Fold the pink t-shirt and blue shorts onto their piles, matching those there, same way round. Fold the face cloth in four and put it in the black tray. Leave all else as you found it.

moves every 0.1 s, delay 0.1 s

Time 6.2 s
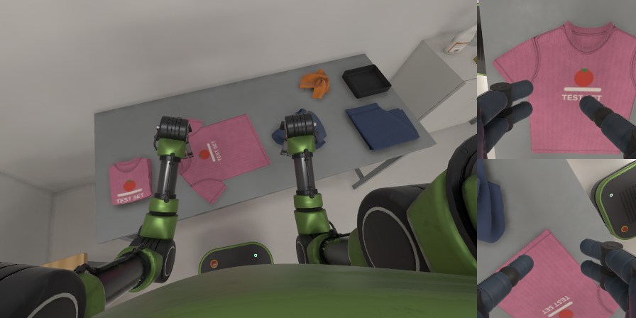C564 R549689360500600500476500403045t500469645i512531647m488531647e552654259 L450689357500600500472500596045t500531646i512470646m488470646e446652256

hold
hold
hold
L500499499 B501499501
B505493508
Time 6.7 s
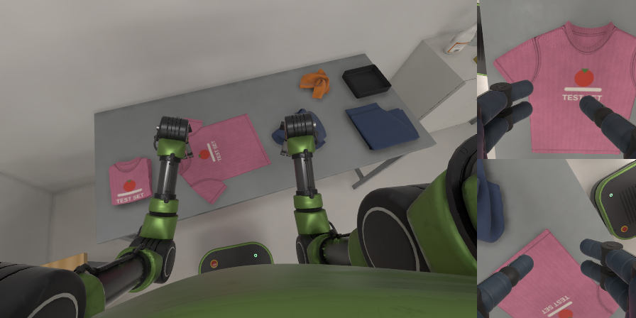C564 R548689360500600500476500403045t500469645i512531647m488531647e552654259 L450689357500600500472500596045t500531646i512470646m488470646e446652256

B512483521
R502501501 B520471535
B527461546
B533454554
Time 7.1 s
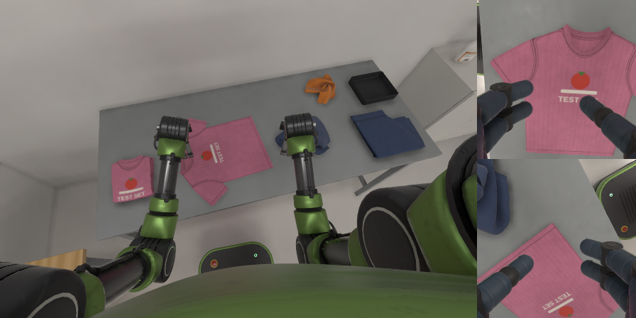C563 R549688361501600500476501403045t500469645i512531647m488531647e556654265 L451688359501600500472500596045t500531646i512470646m488470646e450652260

B536451559
B537450561
B536452559
B532457553
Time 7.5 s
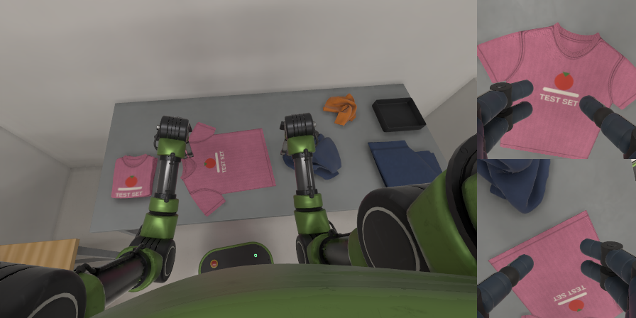C564 R548689360500600500476500403045t500469645i512531647m488531647e551654259 L449689357500600500472500596045t500531646i512470646m488470646e444652256

B526465544
B518474532
B510485519
hold
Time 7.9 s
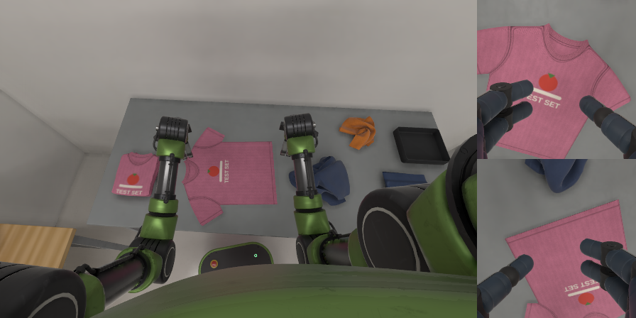C564 R548689359500600499476500403045t500469645i512531647m488531647e551654257 L449689356500600500472500596045t500531646i512470646m488470646e445652254

hold
hold
hold
hold
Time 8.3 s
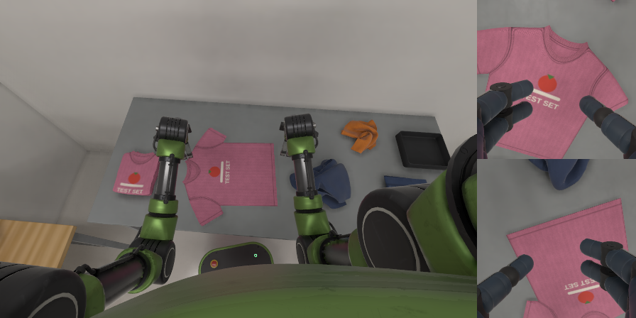C563 R548688360501600500476500403045t500469645i512531647m488531647e552654259 L450688357500600500472500596045t500531646i512470646m488470646e446652257

hold
hold
hold
hold
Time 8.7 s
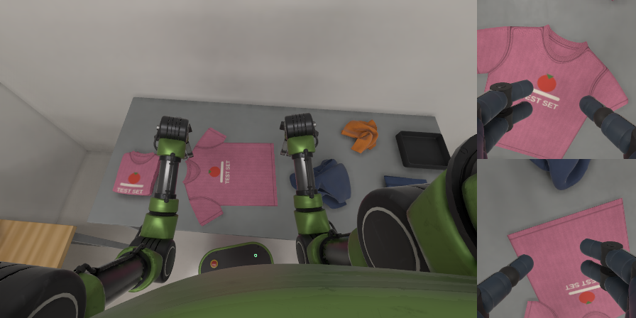C564 R548689360500600500476500403045t500469645i512531647m488531647e552654259 L450689357500600500472500596045t500531646i512470646m488470646e445652256

hold
hold
hold
hold
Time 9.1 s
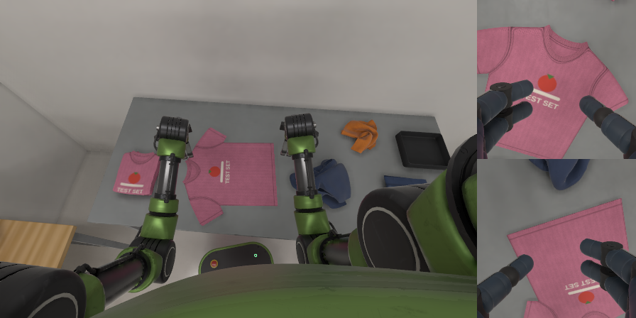C563 R549689360500600500476500403045t500469645i512531647m488531647e552654259 L450688357500600500472500596045t500531646i512470646m488470646e446652257

R500503499e500504501 L500503499e500503501
R500509498e500510501 L500509498e500510501
R500518498e500518500 L500518498e500518500
R500526499e500523500 L500526499e500523500
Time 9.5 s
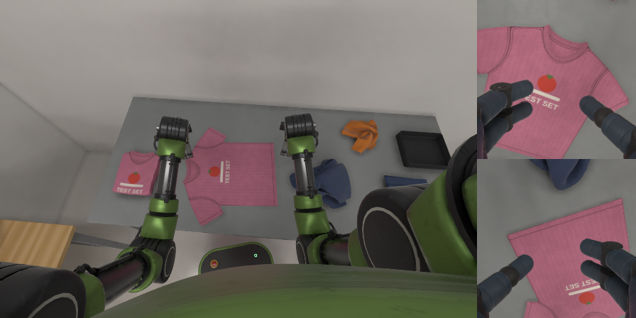C564 R548689360500600500476500403045t500469645i512531647m488531647e552654259 L450689357500600500472500596045t500531646i512470646m488470646e446652256

R500530499e500525500 L500530499e500525500
R500530499e500526500 L500530499e500526500
R500527499e500526500 L500527499e500526500
R500526499e500526501 L500526499e500526501
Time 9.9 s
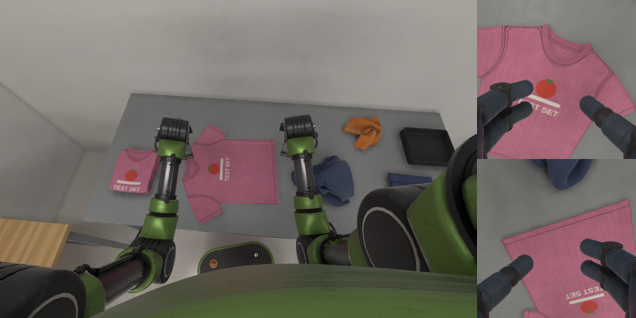C564 R548691360500600500476500403045t500469645i512531647m488531647e552655259 L450690357500600500472500596045t500531646i512470646m488470646e446653256

R500524499e500526501 L500524499e500526501
R500524499e500526501 L500525499e500526501
R500524499e500526501 L500524499e500526501
R500523499e500526501 L500524499e500526501
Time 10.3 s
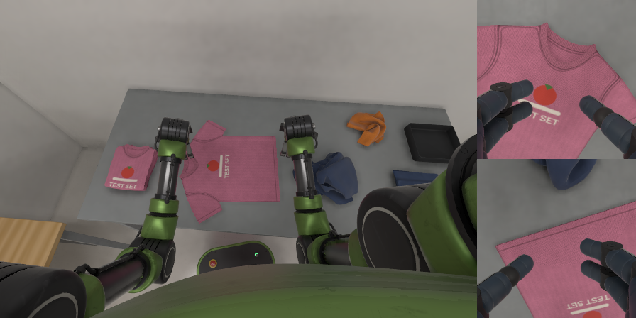C564 R549690360500600500476500403045t500469645i512531647m488531647e552655259 L450690357500600500472500596045t500531646i512470646m488470646e446653256

R500519499e500526502 L500519499e500526502
R500512499e500519502 L499512499e500518502
hold
hold
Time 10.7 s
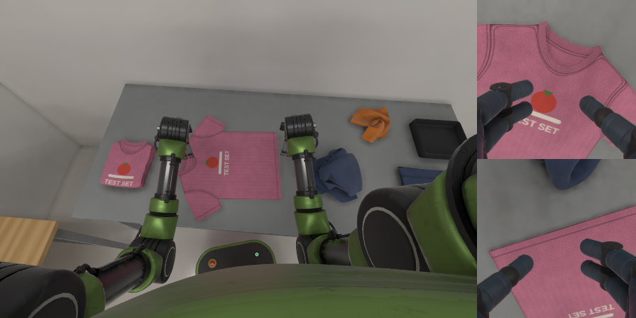C564 R549689360500600500476500403045t500469645i512531647m488531647e552654259 L450689357500600500472500596045t500531646i512470646m488470646e446652256

hold
R498502502 L500502503
R496504506 L499504508500501500500
R493508511 L498508515500502500500
